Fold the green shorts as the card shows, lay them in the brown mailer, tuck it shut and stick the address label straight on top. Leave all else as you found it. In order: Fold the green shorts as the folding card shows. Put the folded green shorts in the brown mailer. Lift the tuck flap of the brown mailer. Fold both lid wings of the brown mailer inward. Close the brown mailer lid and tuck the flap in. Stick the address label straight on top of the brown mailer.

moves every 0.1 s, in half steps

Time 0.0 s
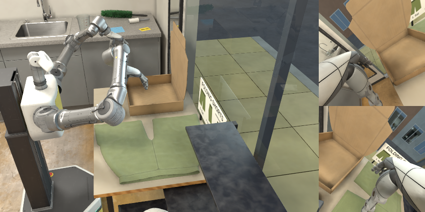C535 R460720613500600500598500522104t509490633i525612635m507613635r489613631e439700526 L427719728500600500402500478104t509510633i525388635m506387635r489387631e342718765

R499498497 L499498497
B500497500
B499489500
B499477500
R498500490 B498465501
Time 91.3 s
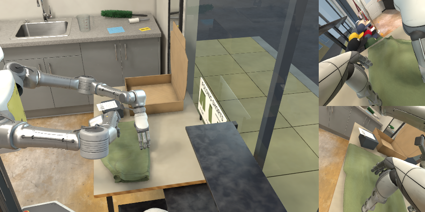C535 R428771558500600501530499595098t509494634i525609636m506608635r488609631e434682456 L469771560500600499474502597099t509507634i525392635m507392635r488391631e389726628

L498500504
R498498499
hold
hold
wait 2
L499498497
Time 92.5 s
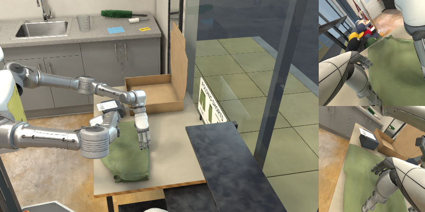C535 R428771558500600501529499596098t509494634i525609636m506608635r488609631e434683457 L469771560500600499474501597099t509507634i525392635m507392635r488391631e389726628

R509530500 L489528499
R505530498 L492528498500504500500
R501530498 L494530499
R498526499 L496526498
R496516500 L498516499
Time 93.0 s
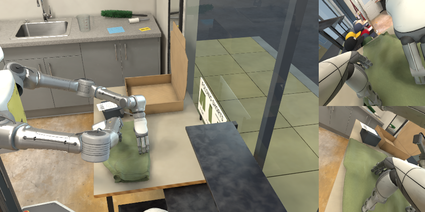C535 R430780558500600501529499596098t509494634i525609636m506608635r488609631e434688458 L468780560500600499477501597099t509507634i525392635m507392635r488391631e387729627

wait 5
R498498499
hold
hold
R498500499
R498502499 L496500500
R498504499 L496502500
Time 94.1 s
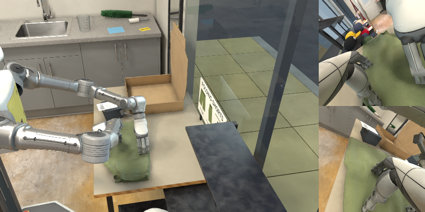C535 R430781558500600501529499596098t509494634i525609636m506608635r488609631e434689458 L468781560500600499477501597099t509507634i525392635m507392635r488391631e387730627

R496506500 L497504501
R496506500
R498508499t500500499 L498502499
R498508499 L498502499
Rt500500499
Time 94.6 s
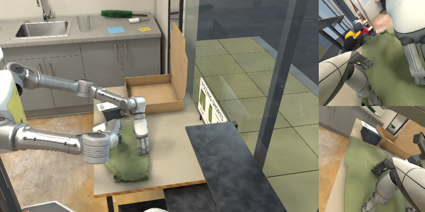C535 R430782558501600502529498596099t509493633i525609636m507608635r488609631e434690458 L468781560500600499477501597099t509507634i525392635m507392635r488391631e387730627

L497504501t500500499
hold
Rm500501500 Lt500499499
Rt500502501 L498504499
hold
